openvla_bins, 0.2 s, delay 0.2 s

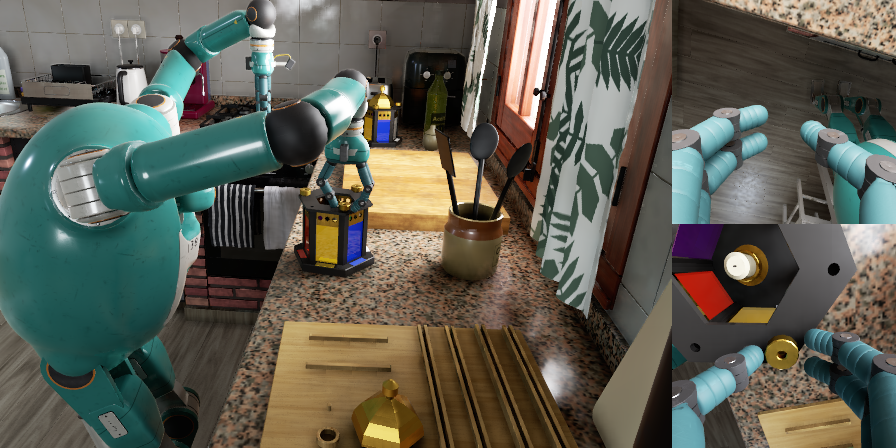R 19 -46 1148, -3 92 40, 98 10 -16, 30, tips 0 -24 145, 12 23 146, -12 23 146. L -190 -301 1440, -3 92 40, 13 40 -91, 24, tips 0 21 146, 12 -20 146, -12 -20 147. Base. Camera 580, 3 -92 -40

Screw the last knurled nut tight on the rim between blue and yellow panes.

127 129 129 128 132 130 19 128 136 128 128 120 128 128 120 128 128 128 128 128 128 128 48 128 128 128 128 128 128 128 128 128 128 128 128
